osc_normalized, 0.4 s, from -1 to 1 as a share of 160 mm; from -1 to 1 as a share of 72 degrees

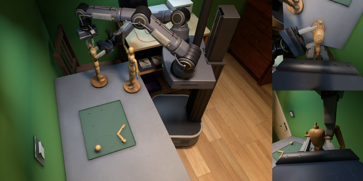R 614 114 247, 61 79 1, 79 -61 -1, 47. L 635 78 287, 0 0 -100, 87 49 0, 21. Base. Camera 336 1092 1088, 2 -64 -77, -100 -2 -1

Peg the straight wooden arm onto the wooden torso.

[0.001, -0.002, 0.000, 0.000, 0.000, 0.000, 0.33, -0.002, 0.003, -0.019, 0.000, 0.000, 0.000, 1.00, 0.000, 0.000, 0.000]
